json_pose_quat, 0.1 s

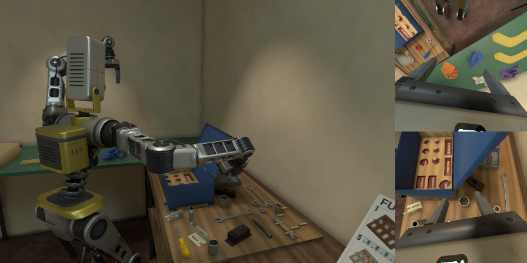R 238 -578 171, 47 46 -75, 79 -59 13, 62. L 360 183 536, 0 0 -100, 0 100 0, 110. Base. Camera -601 -870 549, 87 44 -22, 45 -89 2
{"right": {"position": [0.238, -0.578, 0.171], "rotation": [0.101, -0.826, -0.440, -0.337], "gripper": 0.062}, "left": {"position": [0.360, 0.183, 0.536], "rotation": [0.000, 0.000, 1.000, 0.000], "gripper": 0.110}, "base": [0.000, 0.000, 0.000]}

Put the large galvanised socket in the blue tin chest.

{"right": {"position": [0.250, -0.576, 0.136], "rotation": [0.130, -0.848, -0.377, -0.349]}}
